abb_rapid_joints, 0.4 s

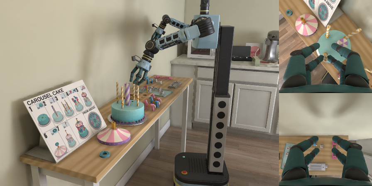R joints -21 70 37 123 -115 87 -57, 447 -452 1244, 48 -13 -86, -26 -97 0, 34, tips 19 -25 131, 19 25 131, -19 25 131, -19 -25 131. L joints 18 94 -39 104 -119 51 -28, 465 543 1106, 41 28 -87, 57 -82 0, 28, tips 19 22 131, 19 -22 131, -19 -11 130, -19 12 130. Torso joints 914. Base. Camera 235 1983 1483, 14 -95 -29, -99 -14 0
T_ROB_R: MoveAbsJ [-21.0,70.3,37.4,122.6,-115.5,87.3,-57.0], vmax, fine, tool0;
T_ROB_R: g_MoveTo 34.0;
T_ROB_R: Set_thumb [18.6,-25.1,131.2];
T_ROB_R: Set_index [18.6,25.0,131.4];
T_ROB_R: Set_middle [-18.6,25.0,131.4];
T_ROB_R: Set_ring [-18.6,-25.1,131.4];
T_ROB_L: MoveAbsJ [17.7,93.9,-38.9,103.5,-119.3,50.5,-28.4], vmax, fine, tool0;
T_ROB_L: g_MoveTo 28.0;
T_ROB_L: Set_thumb [18.6,22.3,130.8];
T_ROB_L: Set_index [18.6,-21.9,131.1];
T_ROB_L: Set_middle [-18.6,-11.0,129.6];
T_ROB_L: Set_ring [-18.6,11.6,129.6];
Set_torso [914.1];
Set_base [0.0,0.0,0.0];

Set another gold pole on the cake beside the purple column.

T_ROB_R: g_MoveTo 34.4;
T_ROB_R: Set_thumb [18.6,-25.4,131.3];
T_ROB_R: Set_index [18.6,25.4,131.4];
T_ROB_R: Set_middle [-18.6,25.4,131.4];
T_ROB_R: Set_ring [-18.6,-25.4,131.4];
T_ROB_L: MoveAbsJ [17.1,92.6,-39.4,102.7,-121.0,49.7,-27.7], vmax, fine, tool0;
T_ROB_L: g_MoveTo 28.3;
T_ROB_L: Set_thumb [18.6,21.6,130.9];
T_ROB_L: Set_index [18.6,-21.9,130.9];
T_ROB_L: Set_middle [-18.6,3.3,122.6];
T_ROB_L: Set_ring [-18.6,-3.0,122.6];
Set_base [0.0,-0.1,0.0];
